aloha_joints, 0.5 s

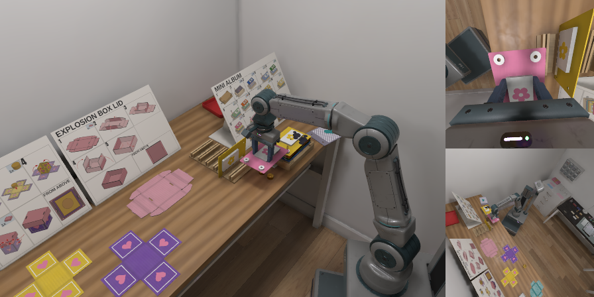R joints 32 17 10 81 -3 82 93, 515 -208 115, 0 0 -100, 90 -43 0, 55. Torso joints 229. Base. Camera 363 725 924, 24 -74 -63, -96 -27 -5
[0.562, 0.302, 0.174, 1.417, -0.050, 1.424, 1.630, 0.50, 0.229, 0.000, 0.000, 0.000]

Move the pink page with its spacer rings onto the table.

[0.414, 0.349, 0.271, 1.435, -0.089, 1.366, 1.877, 0.45, 0.229, 0.000, 0.000, 0.000]
